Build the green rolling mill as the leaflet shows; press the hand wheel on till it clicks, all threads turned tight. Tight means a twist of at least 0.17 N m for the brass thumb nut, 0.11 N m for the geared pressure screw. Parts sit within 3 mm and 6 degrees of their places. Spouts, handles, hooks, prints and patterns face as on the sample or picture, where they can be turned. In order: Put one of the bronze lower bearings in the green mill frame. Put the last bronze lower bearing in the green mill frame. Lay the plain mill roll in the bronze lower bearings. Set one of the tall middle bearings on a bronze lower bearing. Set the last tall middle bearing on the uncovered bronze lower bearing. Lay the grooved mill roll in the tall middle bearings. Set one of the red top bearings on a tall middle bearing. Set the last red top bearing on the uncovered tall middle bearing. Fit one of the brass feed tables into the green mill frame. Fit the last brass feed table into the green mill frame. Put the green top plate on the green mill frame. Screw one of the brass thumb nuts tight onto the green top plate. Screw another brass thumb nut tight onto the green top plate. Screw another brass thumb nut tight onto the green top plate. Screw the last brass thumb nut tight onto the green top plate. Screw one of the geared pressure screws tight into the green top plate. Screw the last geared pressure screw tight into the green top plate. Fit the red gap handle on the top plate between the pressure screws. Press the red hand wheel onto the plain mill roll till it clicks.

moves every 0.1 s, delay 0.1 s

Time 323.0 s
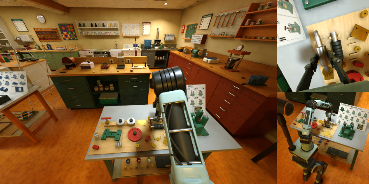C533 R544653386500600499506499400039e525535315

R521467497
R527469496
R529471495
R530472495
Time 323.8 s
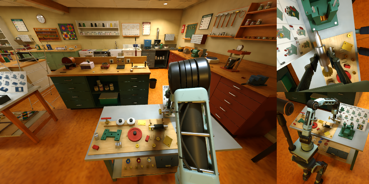C533 R566629383500600500506500400039e535527307

R534476495
R536480494
R536485494
R538489494
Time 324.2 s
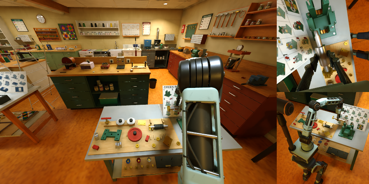C533 R580620381499600499506499400039e541526306

R539492494500500499500
R540495493
R539497493
R538500494
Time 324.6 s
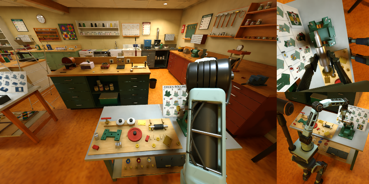C533 R598618378500600499506499400039e548528308

R535503494
R526508495
R517511497
R508509499
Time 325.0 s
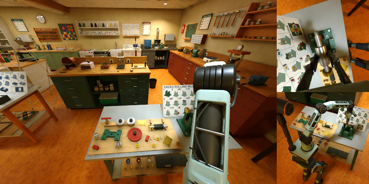C533 R612621375500600499506499400039e556532310

R502504499
R499500499
hold
hold
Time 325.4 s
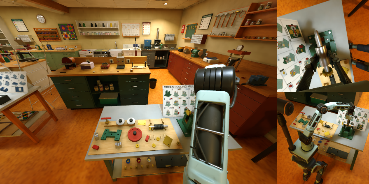C533 R615625375500600499506499400039e558534311

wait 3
R500495499
R500495498
hold
R499496499
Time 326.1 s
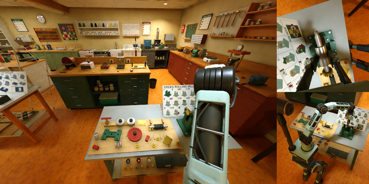C533 R615625375500600499506499400039e558533311

hold
hold
R500499499
R500502499
R500503499
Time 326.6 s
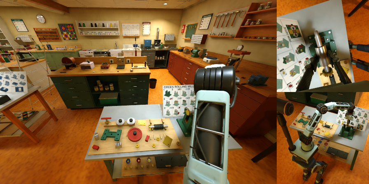C533 R615625375500600499506499400039e558533311

R499502500499500500500
R500502500
R500504499
R500508498
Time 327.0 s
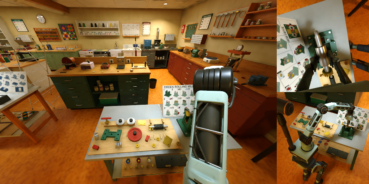C533 R615628375500600498506498400039e558535313

R499512499
R499516500
R500518499
R500519499
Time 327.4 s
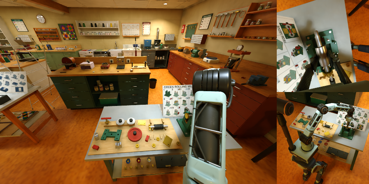C533 R615635375500600498506498400039e558536314

R500517499
R499516499
R500514499
R500509500
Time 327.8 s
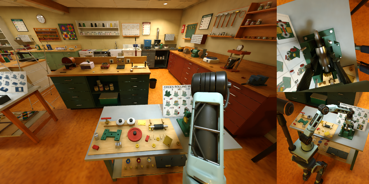C533 R615645375500600498506498400039e559539316

R500503499
R500499499
hold
hold
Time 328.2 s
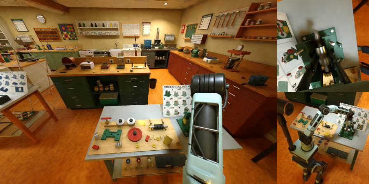C533 R615649375500600499506499400039e560541318

R500500499500500499510
R500500499500500499509
R499501499500500500500
hold
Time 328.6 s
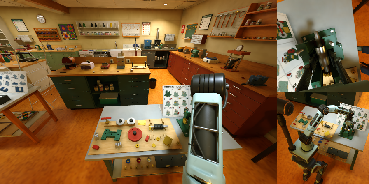C533 R615649375501600499506499400048e560541318

R499497499
R499490499
R500481500
R501471500
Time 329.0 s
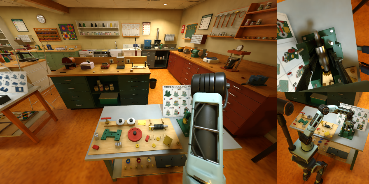C533 R615647375500600499506499400048e560540317

R500464500e493490493
R499462500
R496464499
R491466497
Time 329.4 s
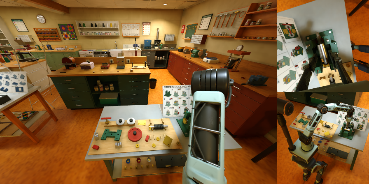C533 R615632375501600499506499400048e557535314

R485471496500499500484
R480481495
R480491494
R482496495
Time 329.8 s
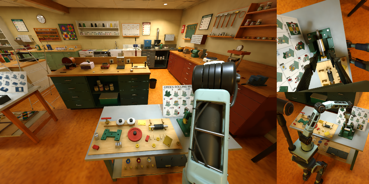C533 R609620373501600499507499400038e553529308

R478500493
R467503491500499501500
R456506488
R451509486499499500500
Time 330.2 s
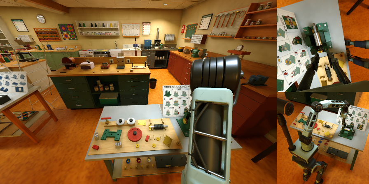C533 R598620370500600500508499400032e547524303

R449511485499498500500
R449511485
R449511485500499501500
R449511486500499501500
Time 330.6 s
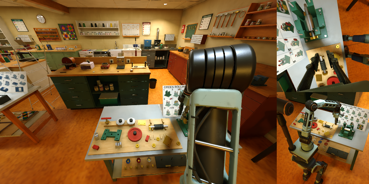C533 R576624364501600499510499400032e538518293

R449512485
R450511485500499500500
R450511486
R449511486499498501500
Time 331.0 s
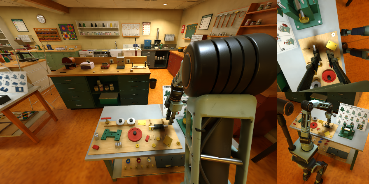C533 R556629358501600500511500401032e533514285

R449511485
R449511485500499501500
R449511485
R449511486500499501500
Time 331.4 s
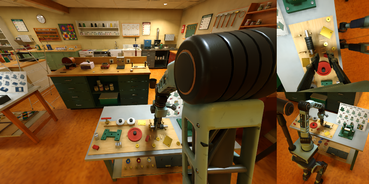C533 R531635351500600500513500401032e528513280

R450511486500498501500
R450511485
R448512485500499501500
R449512485500499501500
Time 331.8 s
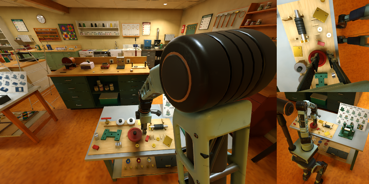C533 R508640345500600500515500401032e522513279

R451511486500499501500
R450511485500498500500
R451510486
R455509488500499501500
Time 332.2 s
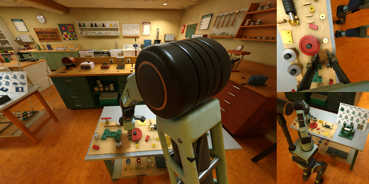C533 R486645338501600500517500401032e513516279

R465508490
R477506493
R488502496
R495500499
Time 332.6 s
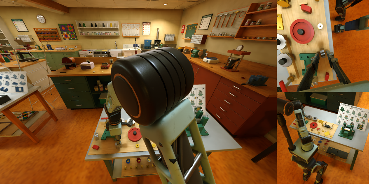C533 R470648334501600500518500402032e506518280

hold
hold
R501500500
hold
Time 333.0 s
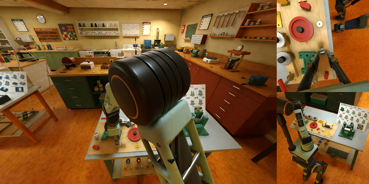C533 R469648334500600500518500402032e505519280

hold
R501501501
hold
hold
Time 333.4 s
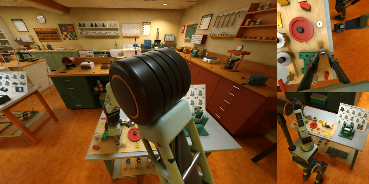C533 R469649334500600500518500402032e505519280

hold
R500503500
R500508501500502500500
R500514501500503500500
R499517501500503500500
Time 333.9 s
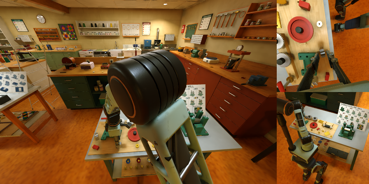C533 R469651334500600500516500401032e505519281

R499516501
R500513501
R500509500
R500505500
